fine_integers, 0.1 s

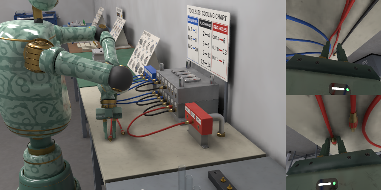R 301 -204 15, -8 -43 -90, 98 -18 0, 23. L 369 152 62, 0 42 -91, -100 1 0, 23. Base. Camera 129 -1578 656, 22 92 -32, 97 -24 -4
30099,-20445,1517,21552,18018,-4967,2342,36939,15188,6203,-19750,19901,4302,2345,0,0,0

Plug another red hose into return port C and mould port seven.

30144,-20430,1504,21590,18034,-4854,42,36957,15185,6187,-19749,19902,4307,2345,-22,6,-2
